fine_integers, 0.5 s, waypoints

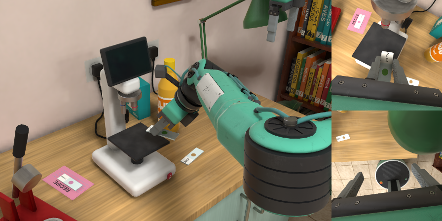R 577 -6 347, 0 0 -100, 0 -100 0, 110. L 691 381 168, 59 13 -80, 21 -98 0, 27. Camera 179 938 681, 56 -64 -52, -75 -66 1
57746,-590,34716,31395,-8,-30,11000,69121,38136,16834,-29011,-3091,-9725,2724

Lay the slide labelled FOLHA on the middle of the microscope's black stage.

57755,-619,34734,31407,-8,-16,11000,72996,40883,14866,-30099,1802,-10125,2335
